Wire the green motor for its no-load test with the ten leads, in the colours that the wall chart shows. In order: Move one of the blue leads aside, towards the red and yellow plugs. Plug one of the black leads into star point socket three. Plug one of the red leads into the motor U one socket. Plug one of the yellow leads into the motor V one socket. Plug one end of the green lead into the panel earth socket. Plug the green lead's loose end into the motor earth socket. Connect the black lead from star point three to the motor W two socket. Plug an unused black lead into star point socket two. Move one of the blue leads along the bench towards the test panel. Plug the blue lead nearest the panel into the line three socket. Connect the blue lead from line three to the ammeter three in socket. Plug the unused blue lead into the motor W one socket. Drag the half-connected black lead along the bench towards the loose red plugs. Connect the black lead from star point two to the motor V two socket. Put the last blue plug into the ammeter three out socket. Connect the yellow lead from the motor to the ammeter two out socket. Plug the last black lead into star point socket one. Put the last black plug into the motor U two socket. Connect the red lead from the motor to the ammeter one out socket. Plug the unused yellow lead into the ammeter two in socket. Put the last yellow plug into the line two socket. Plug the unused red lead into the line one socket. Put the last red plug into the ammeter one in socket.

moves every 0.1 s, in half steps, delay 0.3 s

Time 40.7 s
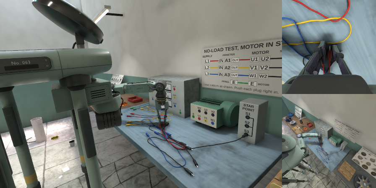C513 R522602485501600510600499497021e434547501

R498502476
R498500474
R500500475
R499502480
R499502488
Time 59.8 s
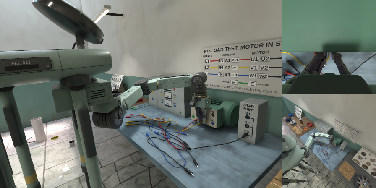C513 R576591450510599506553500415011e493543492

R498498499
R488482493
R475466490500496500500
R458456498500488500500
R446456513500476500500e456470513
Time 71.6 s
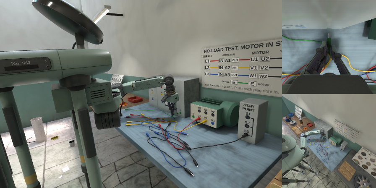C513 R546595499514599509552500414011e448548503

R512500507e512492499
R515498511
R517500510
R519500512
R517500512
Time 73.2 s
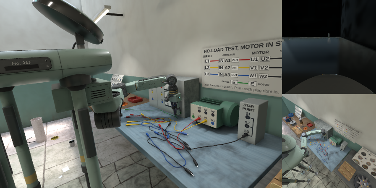C513 R552596502515599509551500414011e453548503

hold
hold
hold
hold
R495490497
R483474490
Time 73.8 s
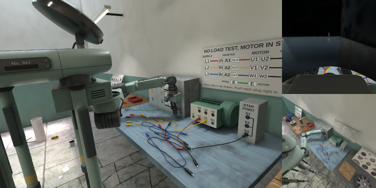C513 R551596502515599509551500414026e453548503

R465458490500494500500e468472495
R449454500500482500500
R437462520499468502500
R426480541499454502500
R423494556498446500500e437488489
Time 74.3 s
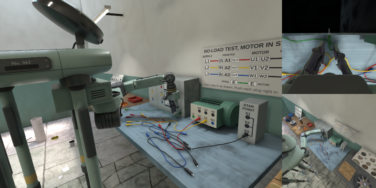C513 R549592500515599509551500414026e449545502

R421498563498442500500e437488487
R422498560499442502500e445492487
R421500563499440502500e449492486
R423500562499442502500e453492485
R423498562499442502500e457492484
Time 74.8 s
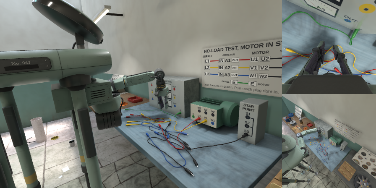C513 R530585510510599513580500440026e433540500

R423498562498442500500e459494483
R421498565500440500500e463494484
R423498562500442500500e468494485
R421498563498442500500e472494486
R422498560498444500500e479494489
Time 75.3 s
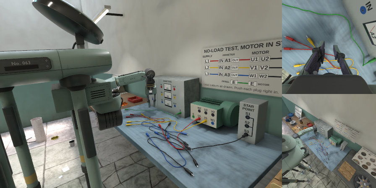C513 R509585527501599514600500491026e420539495

R421498563500442500500e481496490
R423498562500442500500e486498493
R421498563500440500500e491498496
R425500562500442500500e495498497
R425500562500444500500e500498498
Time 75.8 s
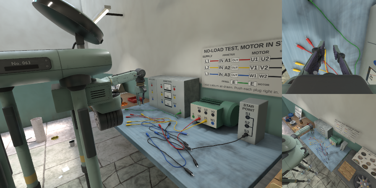C513 R487584544495599511589500545026e413538492

R426498559500446500500e504500501
R429498556500448500500e509500504
R438504548502456500500
R451512537502468500500
R466522523500482500500
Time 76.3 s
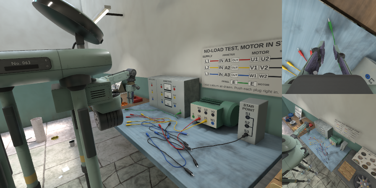C513 R464584562490599505548500588026e412538491

R480526511500494502500
R489522505502498501500
hold
hold
hold
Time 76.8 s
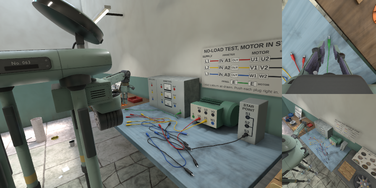C513 R452588571490599502524501597026e413540493

hold
R508516498
R514534497500502500500
R516544496
R515544494e499518504
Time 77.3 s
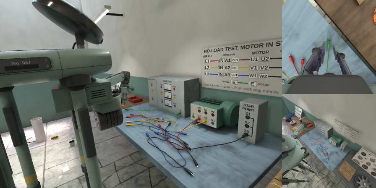C513 R451589571490599503523500597026e412541492

R511536495e499512502
R506528499e498510500
R502522500e498510500
R500518500e498508500
R500512500
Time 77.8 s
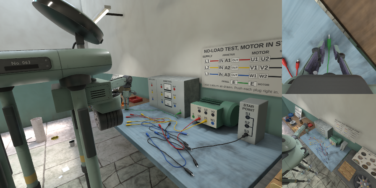C513 R455598570489599503524500597026e412546493

R500504500
R500504500500502500474
hold
R500504500500500500500
hold
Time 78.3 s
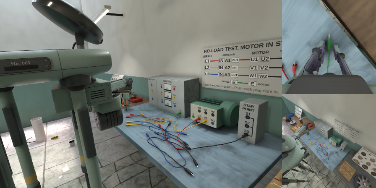C513 R455603570490599503524500597026e411547493

hold
hold
hold
hold
hold
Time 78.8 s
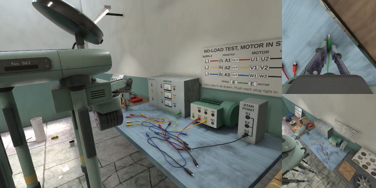C513 R455603570490599502524500597012e411547493

hold
R515496486500510500500
R531486468500520500500
R547476447500532500500
R558468434500540500500e487478491
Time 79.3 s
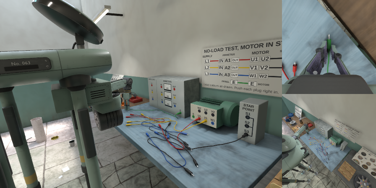C513 R455603570490599502524500597011e411547493

R568466426498546500500e492478492
R566468426498546500500e497482495
R559472436498540499500e499486496
R550474444498534499500e504486499
R536482460498524500500e504488499
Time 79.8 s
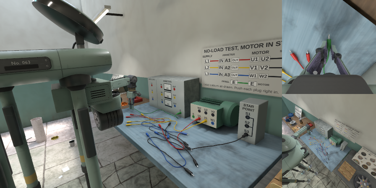C513 R469596555491599506553500585011e408543491

R523490476498516500500
R511494487
hold
R500500500
hold
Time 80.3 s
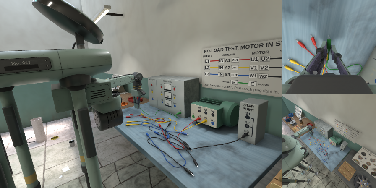C513 R480591542493599508575500566011e408540490

hold
hold
R515498484500512500500
R533496465500522500500
R552494444500534500500
R565494429500544500500e516496508
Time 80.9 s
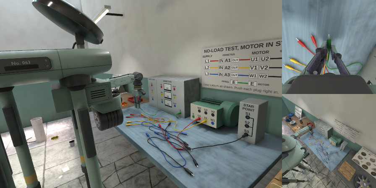C513 R481591541493599508576500565011e408540490

R575494418500552500500e528492512
R578492415498554500500e532494515
R581492412498554499500e542498519
R579492413498554499500e550500521
R579492413498554500500e557498521
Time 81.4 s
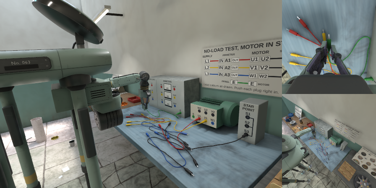C513 R495589526496599511593500536011e412539492

R578492415500554500500e562498520
R579492413500554498500e566498519
R581492410498554499500e577500518
R581492412498556500500e584500516
R580492415500554500500e587500512
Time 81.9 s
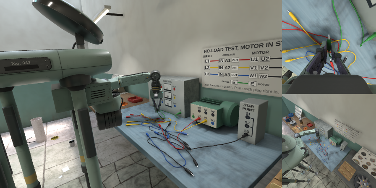C513 R519587500502599511598500480011e427538497

R579492413500554498500e592496504
R578492415500554498500e593498500
R574494422498550499500e589498495
R566498434498542500500
R558510459500530498500
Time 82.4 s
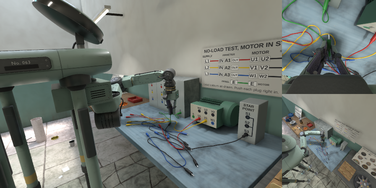C513 R541584476506599508575501434011e450537501

R548522484500518498500
R533526502
R523522509
R510512508
R502504501
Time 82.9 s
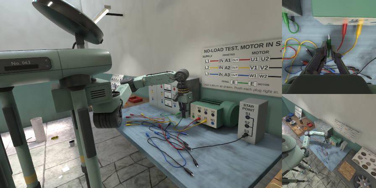C513 R557587463508600505553500415011e470539499

hold
hold
R500500500500502500500
hold
hold
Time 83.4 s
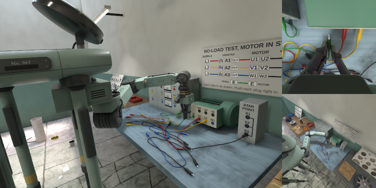C513 R559589465509600505553500415011e472541499

R505506503502500500500
R510510506501502498500
R510508508
R510502508
R510500506
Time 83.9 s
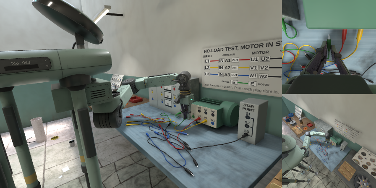C513 R559590465509599506552500414011e472541499

R512500507
R515500511
R517500510
R519500510
R519500510e509492496
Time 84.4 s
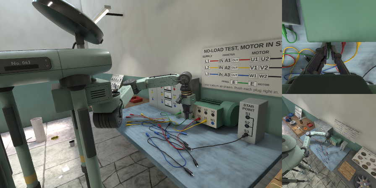C513 R562591467509599505551500414011e474542499

R516500508
hold
hold
R504500501
R497500497
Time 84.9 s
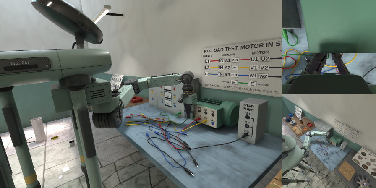C513 R565591469508600505551500414011e476541498

hold
R497500497
R497500497500500500500
hold
hold
R497498497498502500515
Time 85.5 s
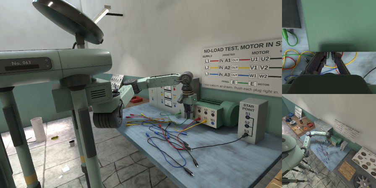C513 R564591469510599506552500414011e475541498

hold
R498500499500500502500
hold
R500498500500500500500
R490484494
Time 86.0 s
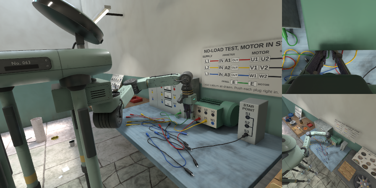C513 R564591468510599505551500414015e475542498

R477468489500498500500
R458460490500492500500
R444462497500484500500
R425476512500470500500e434478506
R413494530498456500500e413484507
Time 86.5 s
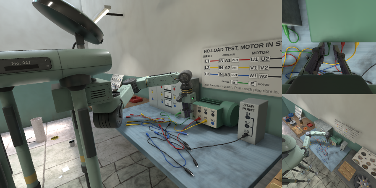C513 R562587467509599506552500415026e474540498

R412506536498452500500
R422512536499456502500
R442518531499466502500
R463526526499476502500
R486528518
